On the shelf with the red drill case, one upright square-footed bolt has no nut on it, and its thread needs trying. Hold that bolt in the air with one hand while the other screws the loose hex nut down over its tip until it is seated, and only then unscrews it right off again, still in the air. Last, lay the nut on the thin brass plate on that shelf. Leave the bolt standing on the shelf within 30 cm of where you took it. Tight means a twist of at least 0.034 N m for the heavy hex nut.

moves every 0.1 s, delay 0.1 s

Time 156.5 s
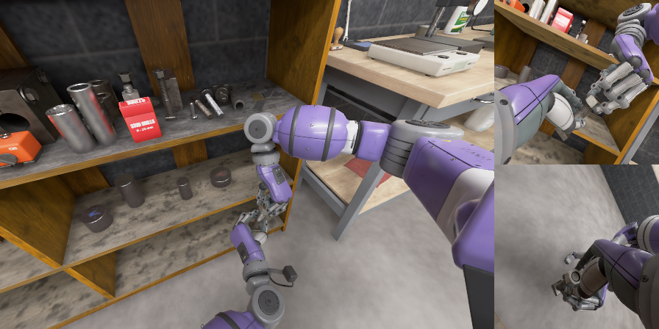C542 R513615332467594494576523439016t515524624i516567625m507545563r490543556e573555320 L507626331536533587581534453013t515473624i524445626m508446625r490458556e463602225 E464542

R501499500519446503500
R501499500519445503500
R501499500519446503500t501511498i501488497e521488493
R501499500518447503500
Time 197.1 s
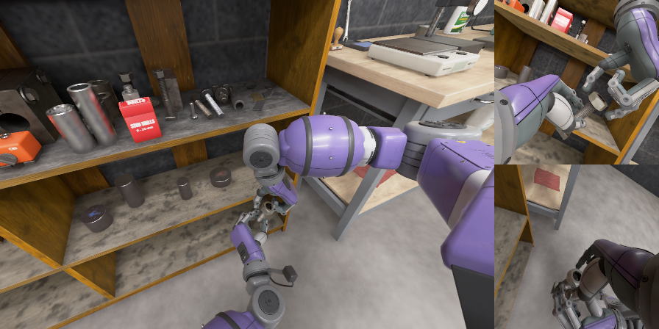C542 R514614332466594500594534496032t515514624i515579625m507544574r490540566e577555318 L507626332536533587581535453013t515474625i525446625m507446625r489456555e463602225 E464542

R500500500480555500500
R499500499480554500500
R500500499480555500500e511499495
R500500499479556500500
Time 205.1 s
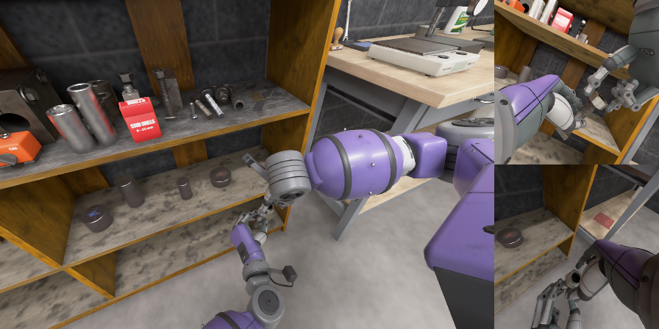C542 R514613333466594500563523574032t515514625i515579625m506543574r490540566e588550313 L507626332536533587581535453013t515474625i524446625m507446625r489456555e463602225 E464542

R499500500488535500500
R499499501482550500500
R500500500480554500500
R500499499480554500500
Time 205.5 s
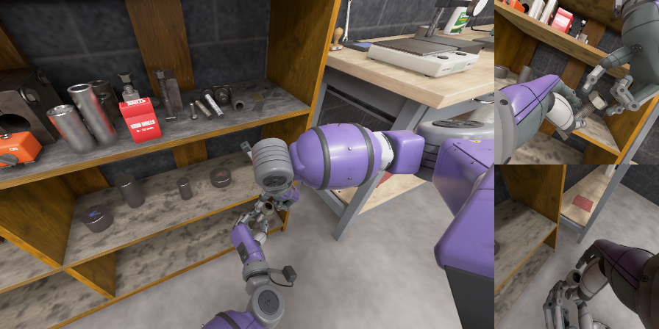C542 R514614333466594500587532538032t515514625i515579625m506543574r490541566e581553316 L507626332536533587581534453013t515474625i524446625m507446625r489456555e463602225 E464542

R500500499480555500500
R500500499479556500500
R500500499479556500500e499503500
R500500499480554500500
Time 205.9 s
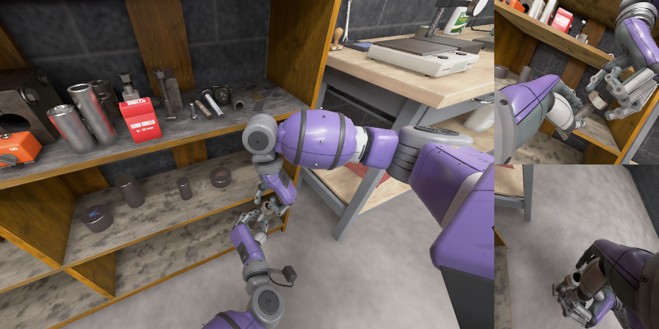C542 R514614332466594500584531456032t515514625i515579625m506543574r490541566e576557318 L507626332536533587581534453013t515474625i524446625m507446625r489456555e463602225 E464542

R500499500481554500500
R500500500480554500500
R500500500480555500500 Lt507470489i496514494
R500500499480555500500
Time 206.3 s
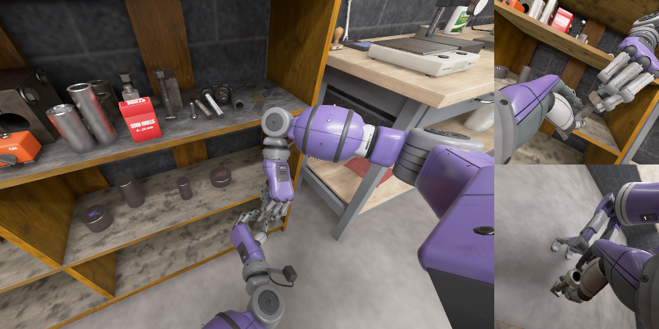C542 R514613332466594500527509404032t515514625i515579625m506543574r490541566e580557316 L507626332536533587581535453013t515474625i524446625m507446625r489456555e463602225 E464542

R500500499480555500500
R500500500480554500500
R500500500480555500500
R500499499480555501500 Lt504471489i498516493
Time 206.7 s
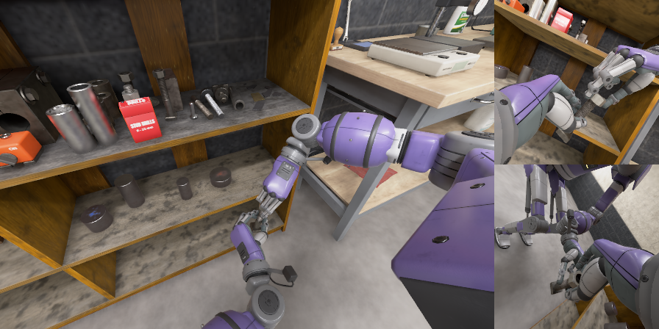C542 R514613332466594499451482415032t515514625i515579625m506543574r490541566e592554309 L507626332536533587581535453013t518474625i522445626m507447625r489456555e463602225 E464542

R500499499481555501500
R499499499481554501500
R499500499480555501500 Lt503471489
R501502498485541500500
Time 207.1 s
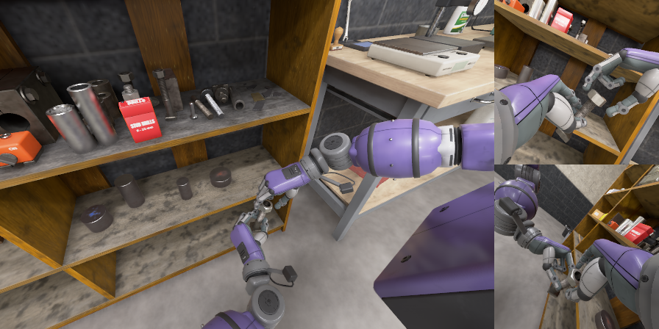C542 R513613333465594500408466482032t515514625i515579625m506543574r490541566e603539303 L507626332536533587581535453013t517474624i523445626m507447625r489456555e463602225 E464542

R502503498493520498500
hold
R500499499500500500500
hold
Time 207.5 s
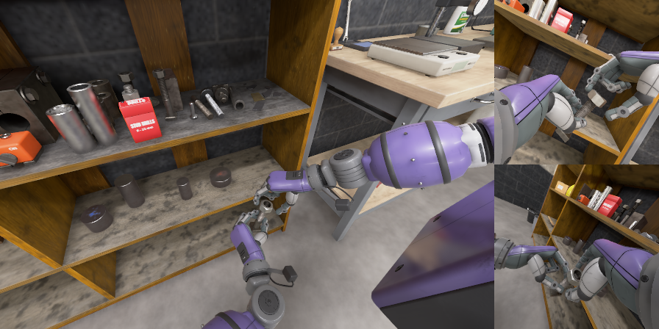C542 R514613333466594500408467522032t515514625i515579625m506543574r490541566e604532301 L507626332536533587581535453013t517474624i523445626m507447625r489456555e463602225 E464542

hold
R499500500 Lt502471490
hold
R499500500t500504500i500497500
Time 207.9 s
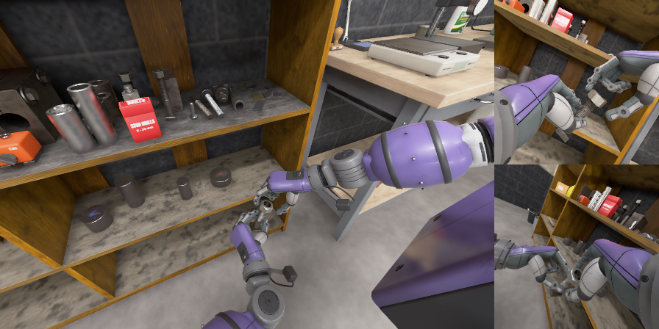C542 R514613332466594500408467521032t515514625i515579625m506543574r490541566e604532301 L507626332536533587581535453013t516474624i523445626m507447625r489456555e463602225 E464542

R497499500498499497500t500505500i500495500
R496498502495498495500t500505500i500495500 Li498514494
R498499503496499495500t500505500i500495500
Rt500505500i500495500
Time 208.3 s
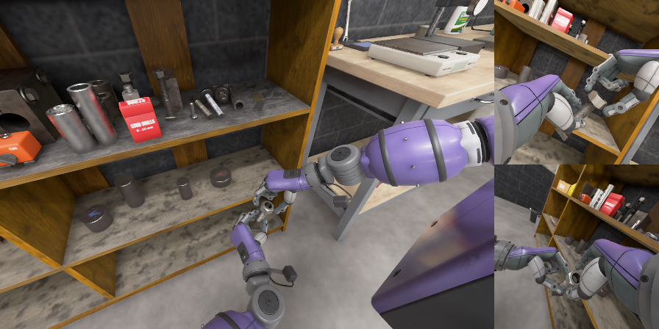C542 R513613333469595496407470521026t515518625i515575625m506543574r490541566e604533302 L507626332536533587581535453013t515474624i523445626m507446625r489456555e463602225 E464542

Rt500499500i500495500
R500500500500498500500i500495500
R500500500505482501500i500495500
R499499500512461503500i500495500
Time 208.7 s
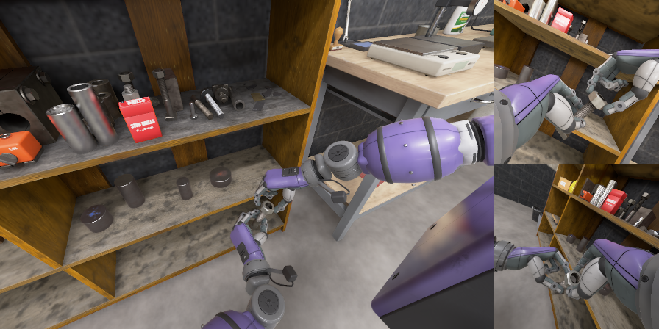C542 R513613333471596494406473520022t515519625i515569625m506543574r490541566e604534302 L507626332536533587581534453013t515474624i525446626m507446626r489456555e463602225 E464542

R500499499516447504500i500495500
R501500499517443503500i500495500
R501500499517443503500i500494500 Lt506471490i496513495m498512494
R500500500517443503500t500504499i500497499
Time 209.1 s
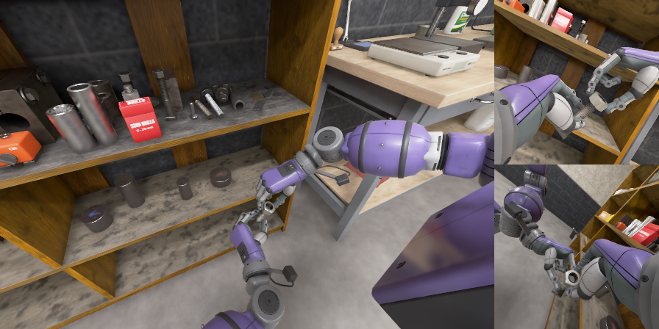C542 R513613333470595495415471455021t515518625i515564626m506543574r490541566e599551304 L507626331536533587581534453013t514474624i525446625m507445626r489456555e463602225 E464542

R501500500517444502500t500509499i501494498m500500499r500500499
R501500500518443502500t501514498i502490497m500500497r500500497
R501500500517444502500t501513498i502488496 Li497514494m499511495
R500500500517443503500t501513498i502486496m500500497r500500497e470496519
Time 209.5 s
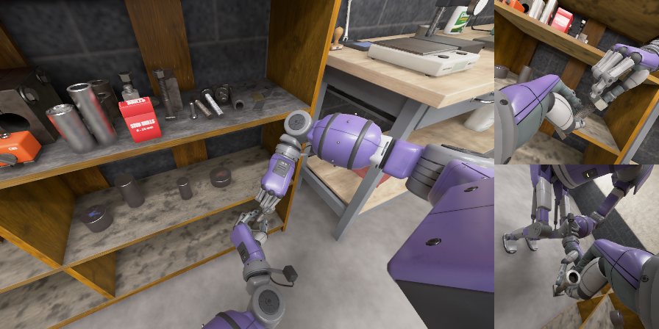C542 R513613333470595495476487404018t515520624i515564626m506544573r490541565e583562312 L507626332536533587581535453013t514474624i523445626m506446626r489456555e463602225 E464542

R500500501517443503500m500500497r500500497e478481519
R501499501518443503500i502487496m500500497e485473518
R501499501517445503500m500500497r500500497e491477512 Lm500509496
R501500500517444503500e495480509
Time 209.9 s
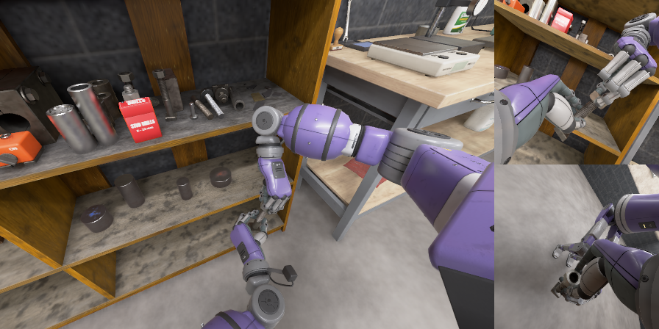C542 R513613333471595494554512417018t515521625i515563626m506544569r490541561e573557319 L507626332536533587581535453013t515474624i523445626m505446625r489456555e463602225 E464542

R500500500517445503500m500500497r500501497
R500500500517444503500 Lt504471490i498516493
R500500501517443503500m500500497r500501498
R500500501517444503500
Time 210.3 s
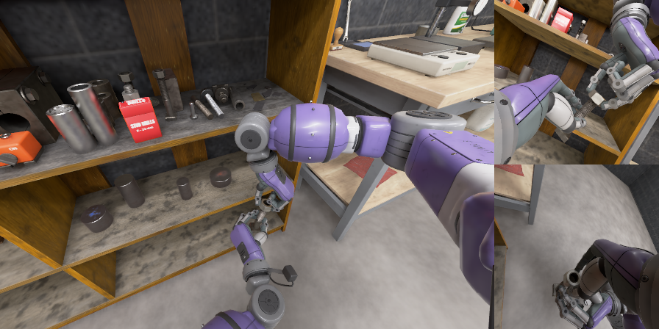C542 R514613333471596494595528485018t515521625i516563626m506544566r490541558e573551321 L507626332536533587581534453013t516474624i523444626m505446626r489456555e463602225 E464542

R499500501517444503500t503512498m500501498r500501498e523489492
R499500501516447503500 Lt501471490i496515494
R499499500512462502500
hold
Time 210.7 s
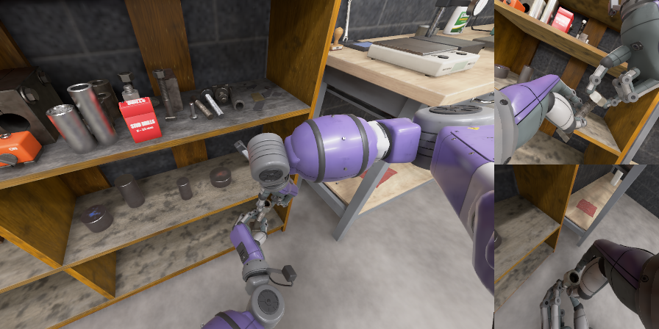C542 R514613333471596494574526562018t514521625i516563626m506545564r490542556e582547318 L507626332536533587582534453013t517474624i526444626m505446626r489456555e463602225 E464542

hold
hold
Rt502511498i501489497m500500499
Rt501504499i501495499
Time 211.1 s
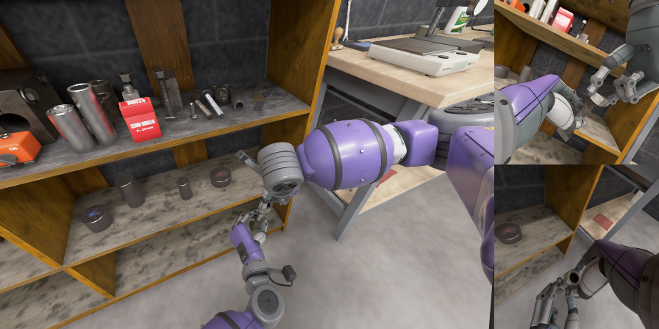C542 R514613333471596495563523574018t515521625i515563626m506545563r490543555e585546316 L507626332536533587582534453013t517473624i526444626m505446626r489456555e463602224 E464542

Rt500499500i500501500m500500501
Rm500500501
Rt500498500i500501500
R499500500500500500500t500497500i500501500 Lm500511494
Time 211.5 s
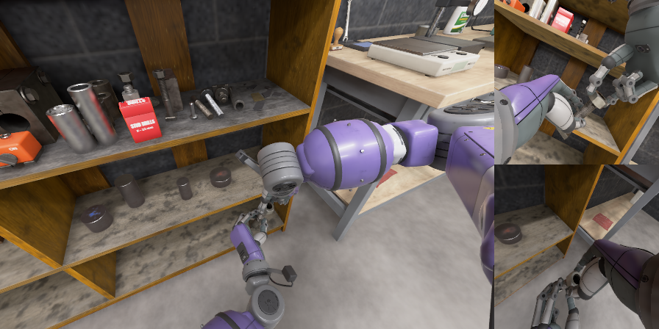C542 R514613333471596495563523574020t515520624i515566626m507545564r490543555e585546316 L507626332536533587581534453013t515473624i526445626m505445627r489456555e463602225 E464542

R500500500t500495500i500504500r500500501
R500500500t500492500i500515499m500498503r500498505
Ri500513499m500499504r500499505 Lt506472490i495513494m500513493
Rt501498500m500500506r500499505
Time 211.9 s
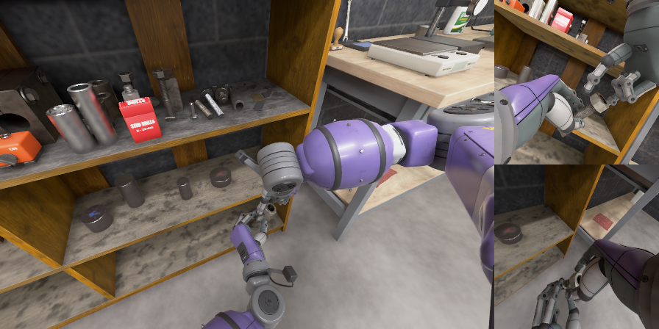C542 R513613333471596495563523574028t514515625i515571626m507544564r490542557e585546316 L507626332536533587581534453013t513473624i526446626m506444627r489456555e463602225 E464542

Rt501502500i500502500m500500506r500499506
Rm500500506
Rt500502500i500499500 Lt507471490m498513493
hold
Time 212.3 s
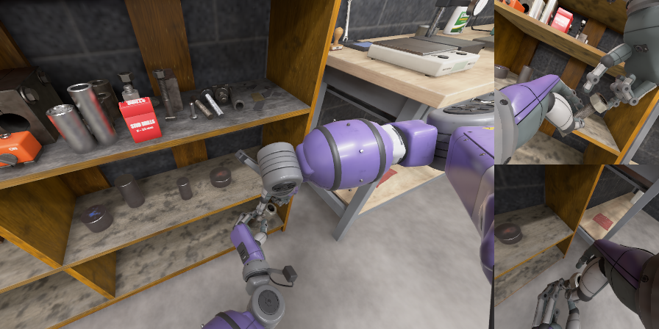C542 R513613333471596495563523574033t515514624i515580625m507543573r490540565e585547316 L507626332536533587581535453013t513474624i525447625m507445626r489456555e463602225 E464542

R500500499499502500500r500500501
R500500499494518499500
R500500500488539498500 Lt508471490
R500500500485552497500
